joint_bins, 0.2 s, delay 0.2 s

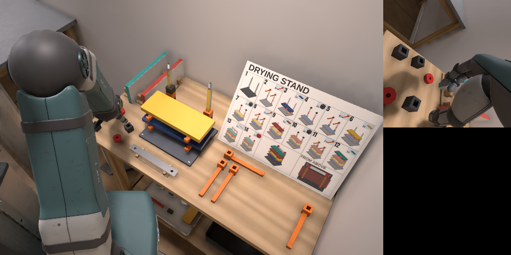R joints -97 31 122 -18 -28, -7 535 114, 26 23 -94, -50 87 8, 46, tips 15 16 125, 24 77 125, 6 77 125. Torso joints 608. Base. Camera 229 -113 874, 1 61 -79, 100 0 1

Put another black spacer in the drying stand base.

127 134 128 121 114 121 128 128 128 128 128 128 128 128 128 128 128 128 128
